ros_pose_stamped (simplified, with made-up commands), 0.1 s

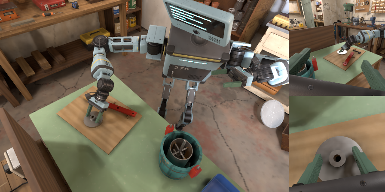R 535 -521 878, 59 -27 -77, -41 -91 1, 65. L 396 92 1193, 29 -95 -9, -93 -26 -27, 110. Base. Camera 1028 -171 1714, -65 -8 -75, -18 98 5
right_pose: {position: {x: 0.5352, y: -0.5206, z: 0.8782}, orientation: {x: 0.919, y: -0.196, z: 0.334, w: 0.074}}
right_gripper: {position: 0.0646}
left_pose: {position: {x: 0.3955, y: 0.0923, z: 1.1926}, orientation: {x: 0.529, y: -0.515, z: 0.592, w: 0.323}}
left_gripper: {position: 0.1100}
base: {forward: 0.0000, left: 0.0000, turn_left: 0.000}

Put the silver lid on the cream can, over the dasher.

right_pose: {position: {x: 0.5350, y: -0.5208, z: 0.8784}, orientation: {x: 0.919, y: -0.196, z: 0.334, w: 0.075}}
right_gripper: {position: 0.0246}
left_pose: {position: {x: 0.3956, y: 0.0923, z: 1.1925}, orientation: {x: 0.529, y: -0.515, z: 0.592, w: 0.323}}
base: {forward: 0.0001, left: 0.0001, turn_left: 0.000}
